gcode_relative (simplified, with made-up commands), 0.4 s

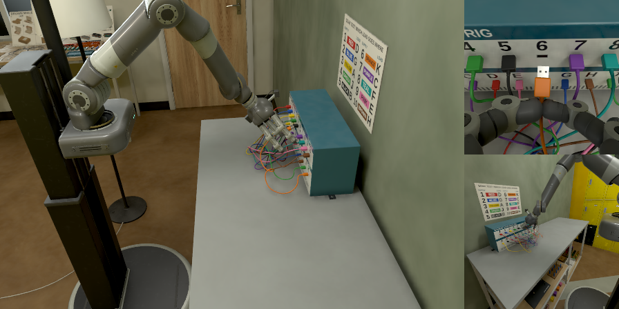R 728 104 160, 69 -3 -73, -8 -100 -4, 0, tips 0 -11 159, 30 93 177, 0 9 162, -30 93 177. Base. Camera 477 -1133 893, 3 83 -55, 100 -7 -5

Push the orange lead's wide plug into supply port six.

G91 G1 X6.0 Y-1.5 Z-5.5
M100 (thumb) 0.0 -5.1 4.0
M100 (index) 0.0 1.7 0.3
M100 (middle) 0.0 8.0 6.1
M100 (ring) 0.0 1.8 -0.5
